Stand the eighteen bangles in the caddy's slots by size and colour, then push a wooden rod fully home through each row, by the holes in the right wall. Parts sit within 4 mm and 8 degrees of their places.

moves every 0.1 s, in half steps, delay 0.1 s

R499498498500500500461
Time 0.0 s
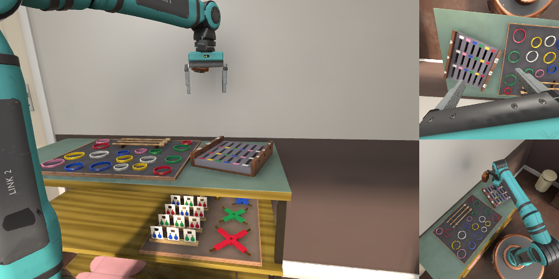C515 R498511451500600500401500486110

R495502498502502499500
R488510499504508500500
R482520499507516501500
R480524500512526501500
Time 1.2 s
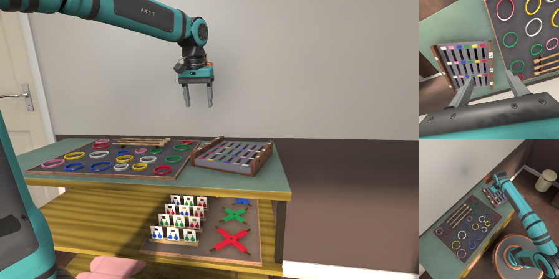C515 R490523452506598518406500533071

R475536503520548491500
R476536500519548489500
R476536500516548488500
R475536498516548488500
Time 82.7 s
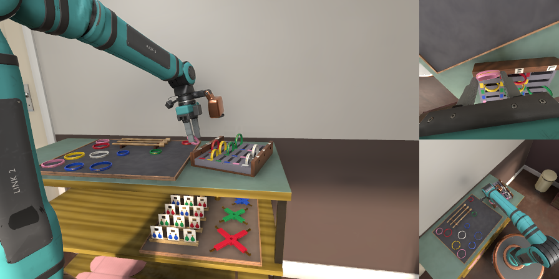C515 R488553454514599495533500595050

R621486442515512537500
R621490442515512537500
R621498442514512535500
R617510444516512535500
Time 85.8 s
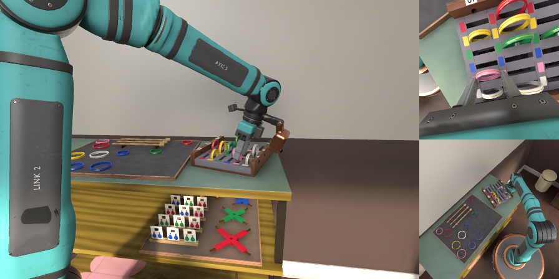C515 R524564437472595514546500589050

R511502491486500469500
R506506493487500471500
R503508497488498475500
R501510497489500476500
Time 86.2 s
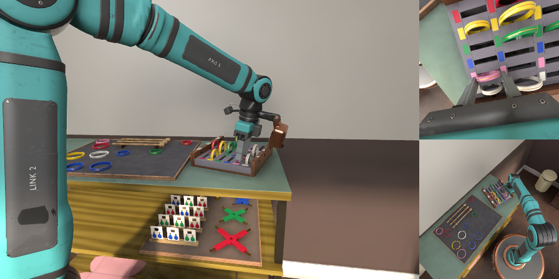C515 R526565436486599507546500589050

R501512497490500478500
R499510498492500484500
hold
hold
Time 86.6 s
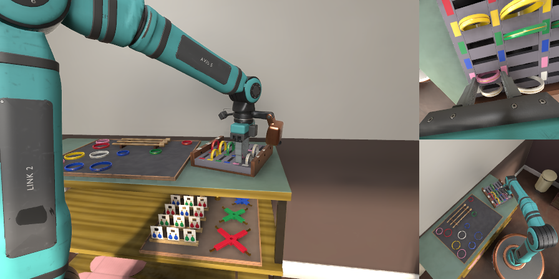C515 R526567436498600501546500589050

hold
R499498498500500500507
hold
hold
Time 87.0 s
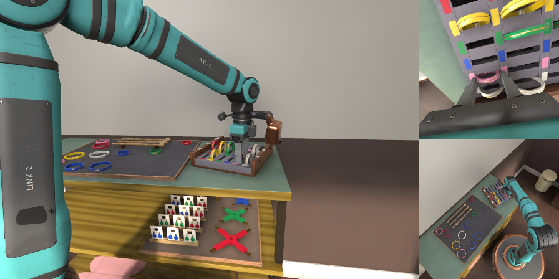C515 R526567436500600500546500589057

R496486500499500498500
R489470501498500496500
R470454507496500491500
R446444516493500485500
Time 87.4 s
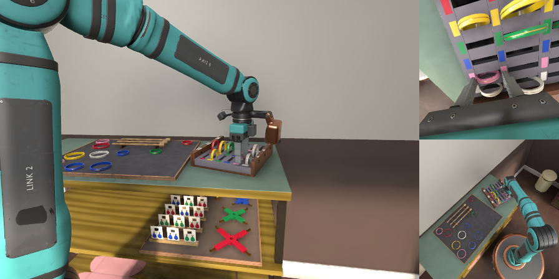C515 R526566436500600500546500589057

R415448526491500480500
R389460536489500476500
R372476541488500475500
R363490543486500475500
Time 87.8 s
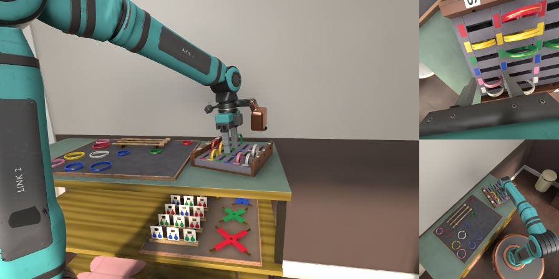C515 R515558440510599495546500589057

R362496544486500475500
R362502544486500475503
R363504543488500475500
R362504544488500475500
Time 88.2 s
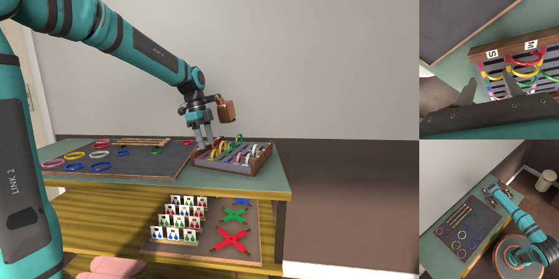C515 R494557448524596487546500589060

R362506544488500475500
R362504546486500475500
R362506546486500475500
R362506546486500475500
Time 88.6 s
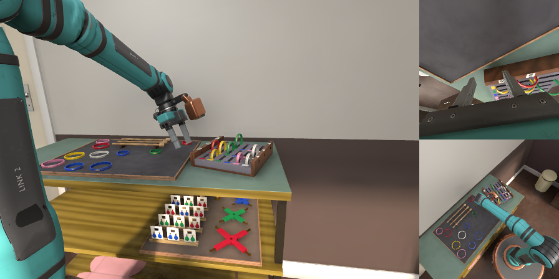C515 R473558455538591481546500589060

R360506545486500474500
R360506545486500474500
R360506545486500474500
R361506546486500475500
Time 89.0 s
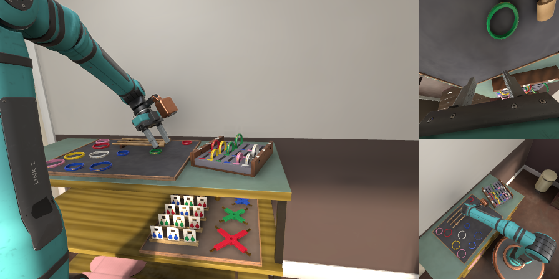C515 R451559463550582474546500589060

R360506545486500475500
R362508546486500475500
R368510543486500475500
R381512539488502479500
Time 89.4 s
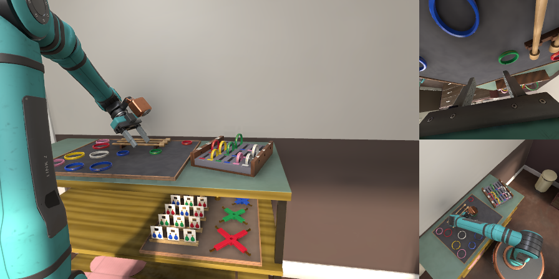C515 R429560470562572469546499589060

R402512532490502483500
R427514523492502488500
R453512513
R475508507497500497500
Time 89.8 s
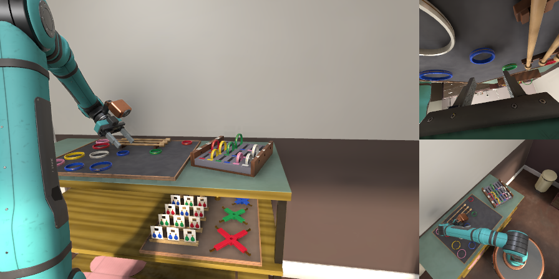C515 R412562476569563465546499589060

hold
hold
hold
hold
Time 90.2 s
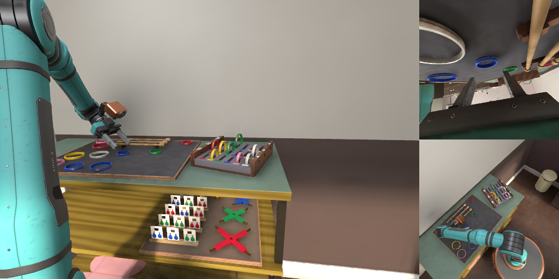C515 R409563477570561464546500589060

hold
hold
R504498498
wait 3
R502502499
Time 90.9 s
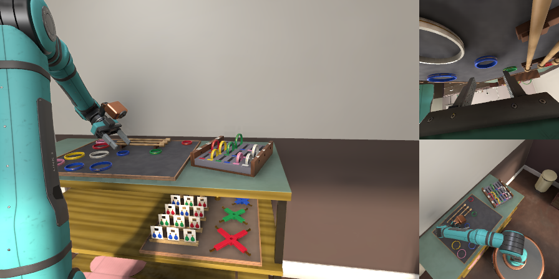C515 R409564477570562464546500589060

R502516499
R502532499
R502540499
R502536499
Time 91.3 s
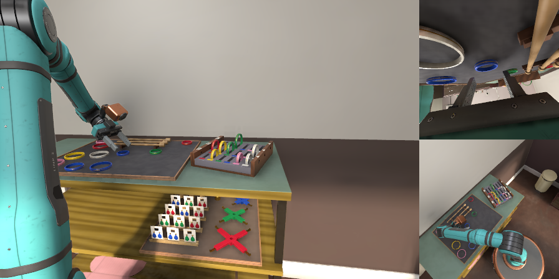C515 R409567478570561464546500589060

R501524497
R501512497
hold
hold
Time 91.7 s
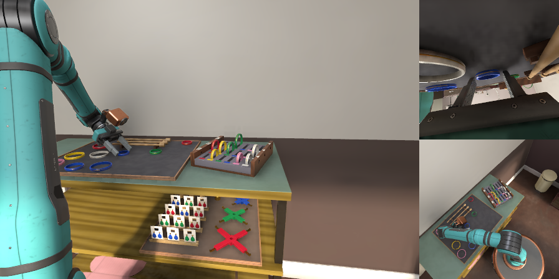C515 R409571477570561464546500589060

R502498499502500499488
hold
hold
R499498498
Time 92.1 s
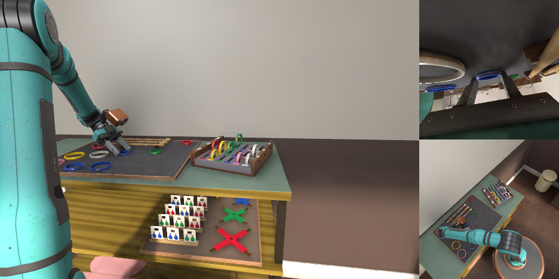C515 R409571478570561464546500589050

hold
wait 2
R509484496502500504500
R521468493503500505500
R547454483507500515500
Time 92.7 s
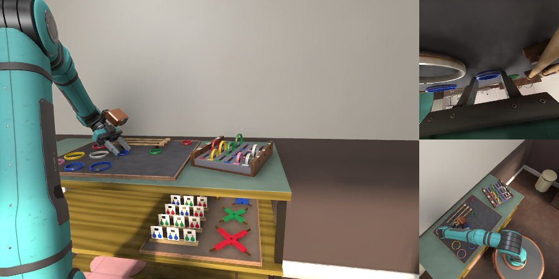C515 R409571478570562464546500589050

R572450474510500522500
R597456466515500528500
R616462460517500532500
R626468458519500536500
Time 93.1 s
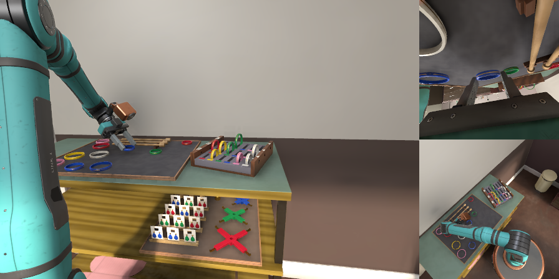C515 R419564474564570467546500589050

R631474455519500536500
R631476455519500537500
R631480455519500536500
R631480455519500536500
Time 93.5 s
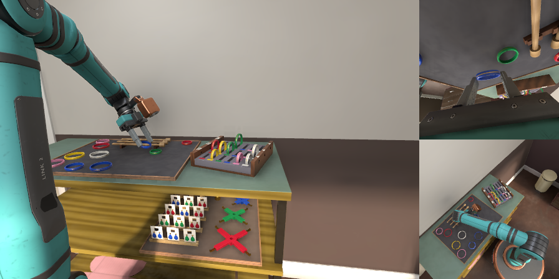C515 R439560467548584474546500589050

R632480457520500535500
R631480455520500535500
R631480455520500535500
R631480455519500536500
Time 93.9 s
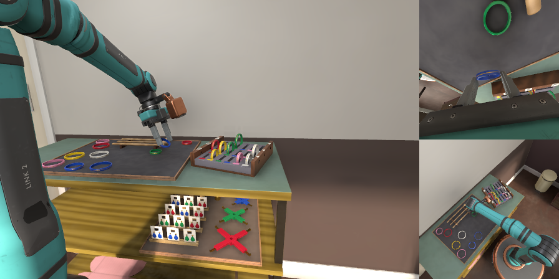C515 R459557461530594484546500589050

R631480455519500536500
R631480455519500536500
R631480455519500536500
R631482455519500536500
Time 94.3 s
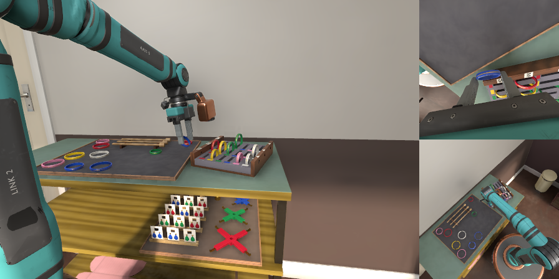C515 R480554453511599494546500589050

R631486455519500536500
R631494455519500536500
R628504457518500534500
R612522462517500532500
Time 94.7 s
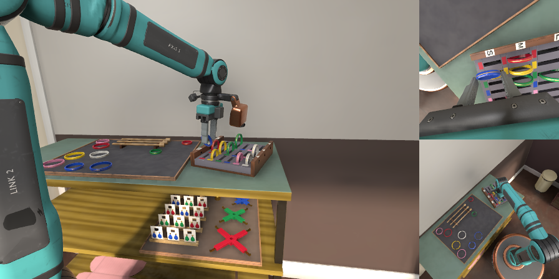C515 R501552446490599505546500589050

R591538469515500528500
R560546477512500521500
R535546486509500514500
R514532491
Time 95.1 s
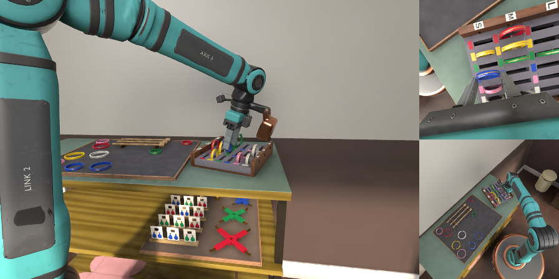C515 R517557441474596513546500589050

R505518496
hold
hold
hold
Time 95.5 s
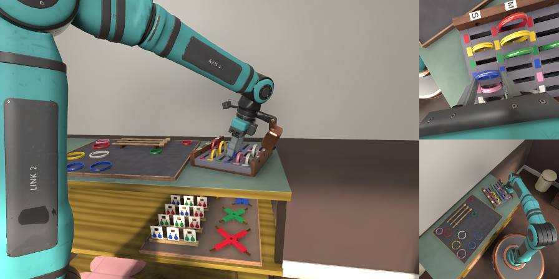C515 R519562440471594515546500589050

hold
hold
R497496499
R495496498
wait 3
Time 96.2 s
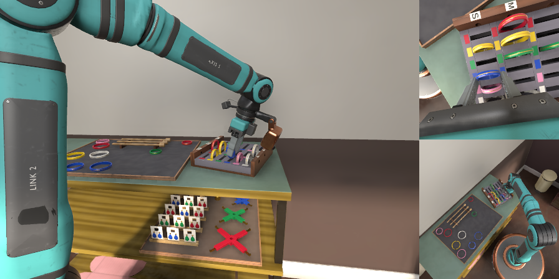C515 R518562440471595515546500589050

hold
R497498499
R496500500499500498500
R494502501
R492504502
R492504502
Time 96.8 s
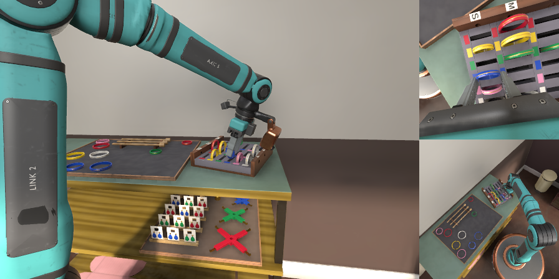C515 R518562441472595515546500589050

R490504502
R492506502
R496506500
R501506497498500496500
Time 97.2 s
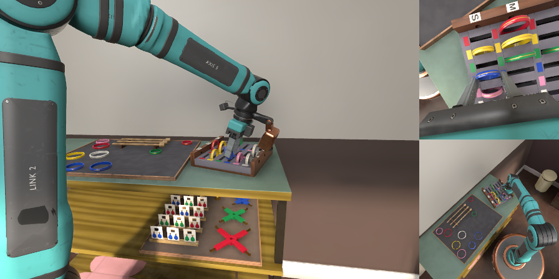C515 R517563441472595515546500589050

R506504495495500489500
R510502493491500480500
R513498490487500473500
R511500491484500470500
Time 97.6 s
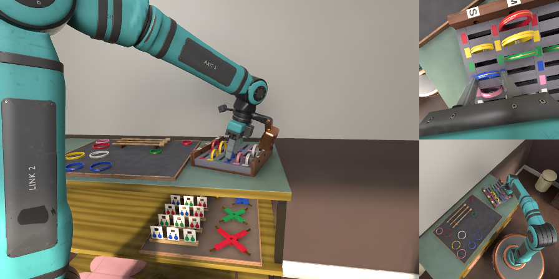C515 R518564441478597512546500589050

R508506494486500474500
R505510496489500476500
R502512499490500478500
R501512497490500478500
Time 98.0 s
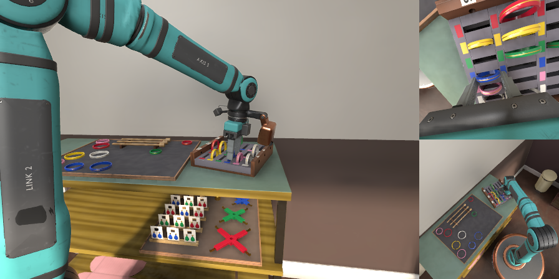C515 R519566440491600504546500589050

R499508498492500484500
hold
hold
R499498498499500498500
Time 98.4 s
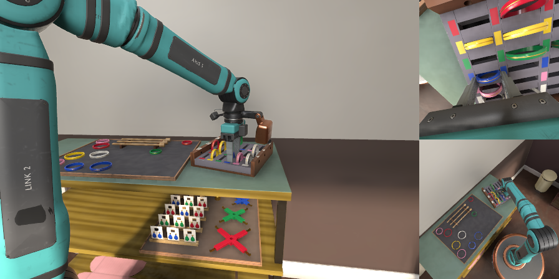C515 R519567440500600500546500589050

hold
hold
R499498498500500500507
hold
hold
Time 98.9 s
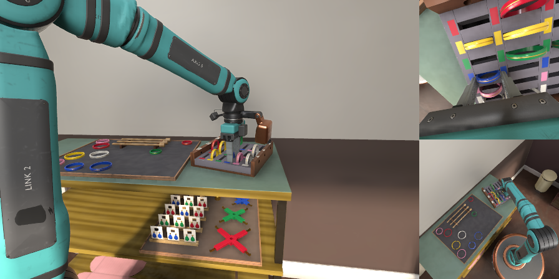C515 R519567440500600500546500589051

hold
R497494497
R492480497499500498500
R483464497497500495500
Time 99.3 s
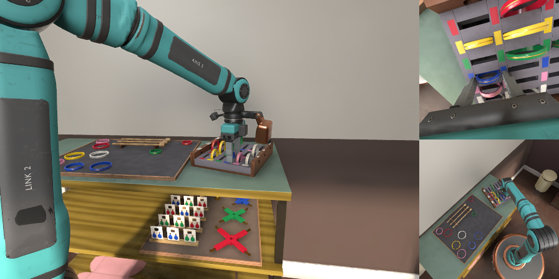C515 R519567440500600500546500589057

R460448499494500487500
R433446498492500482500
R403454499490500478500
R382466497489500476500
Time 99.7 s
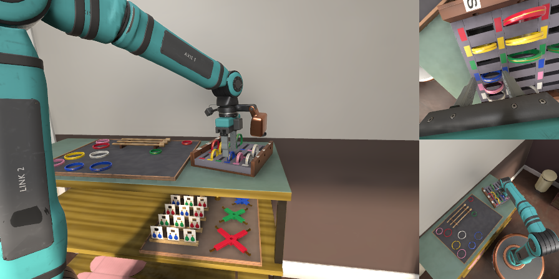C515 R515561440505600497546500589057

R369482498488500475500
R364492496486500475526
R362500497486500474500
R362502497486500475500
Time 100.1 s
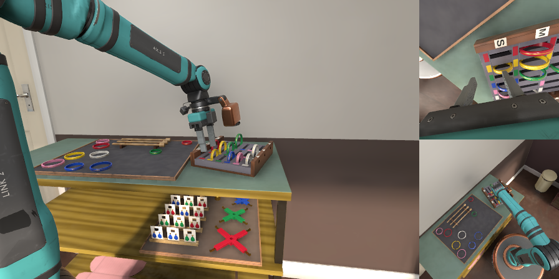C515 R496557440519598491546500589063

R363504499488498475500
R362504497486500475500
R362504497486500475500
R362506497486500475500
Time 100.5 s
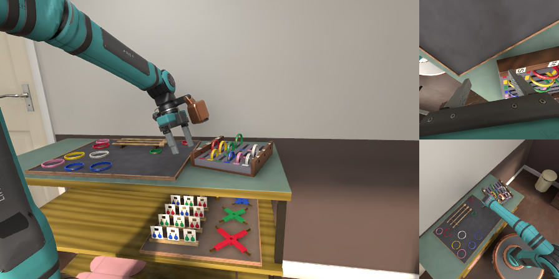C515 R474558440533593483546500589083

R363506499486500475500
R363506499486500475500
R363506499486500475500
R362506497486500475500
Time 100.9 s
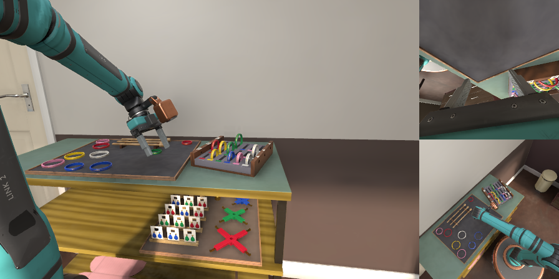C515 R452559441546586477546500589083

R362506497486500474500
R362506497486500474500
R362508497486500474500
R365508498485500476500
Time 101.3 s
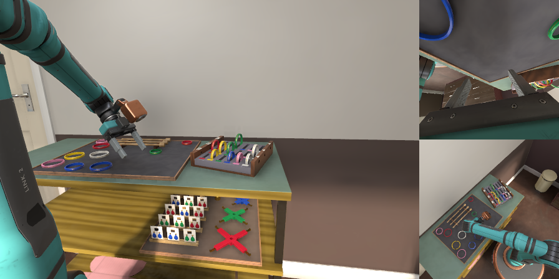C515 R431560441558576471546499589083

R374510499486502478500
R389510498487502482500
R413514498491502486500
R438514500494502492500
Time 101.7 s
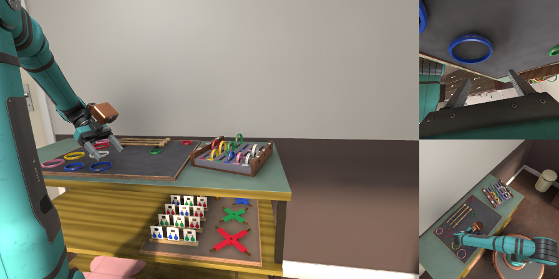C515 R411561441568565466545499589083

R466510498
R484506499497500499500
hold
hold
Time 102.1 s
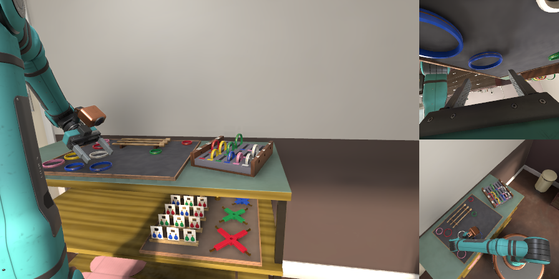C515 R403563441570562464546500589083

R502498499
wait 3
R504498498
hold
hold
